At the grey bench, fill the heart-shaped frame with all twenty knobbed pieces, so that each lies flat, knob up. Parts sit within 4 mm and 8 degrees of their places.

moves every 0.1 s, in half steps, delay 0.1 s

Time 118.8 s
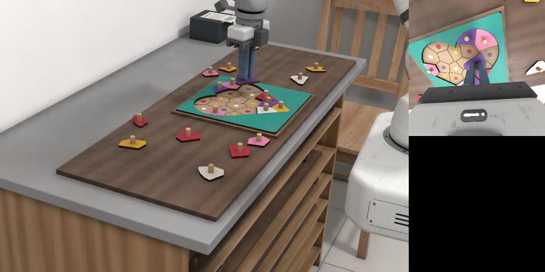C526 R534639624500600499566500575009e571511573

R508526524501524498500
R503526509
R502518504
R500510500
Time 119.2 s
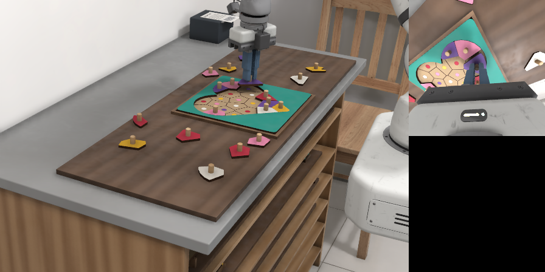C526 R536644630501600500580500560009e571515579

hold
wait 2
R500500500
R500502500500502500500
R500506500
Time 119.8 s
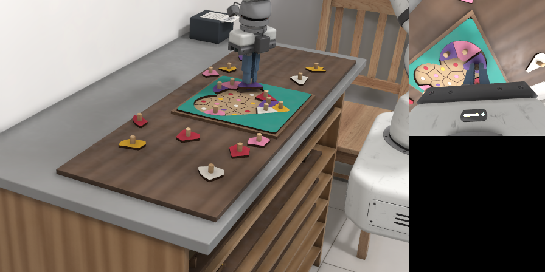C526 R536645630501600500580499560009e570516579

R500508500
R499508502
R499504504500498500500
R500502507
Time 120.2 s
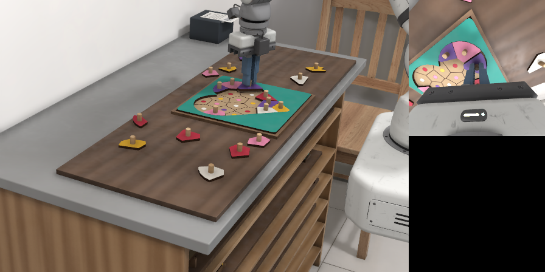C526 R536646631501600500581499559009e570516580

hold
R501502503
R500502500
R500504500
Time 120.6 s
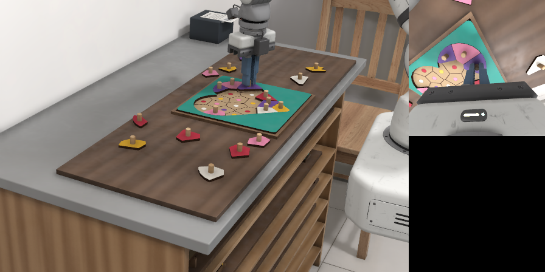C526 R536647632501600500580499560009e570517581

R501502498
hold
hold
hold
